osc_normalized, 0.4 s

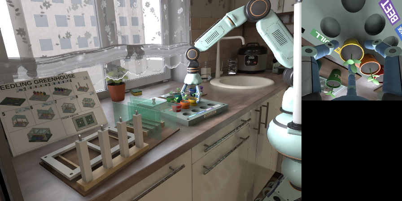R 414 253 63, -1 -1 -100, -17 99 -1, 63, tips 0 -39 146, 34 19 146, -34 20 146. Base. Camera -251 1159 397, 72 -63 -28, -67 -74 -7

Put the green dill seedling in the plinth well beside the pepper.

[0.000, -0.001, 0.177, 0.000, 0.000, 0.000, 0.10, 0.000, -0.006, 0.000, 0.000, 0.000, 0.000, 0.000, 0.000, 0.000, 0.000, 0.000, 0.000]
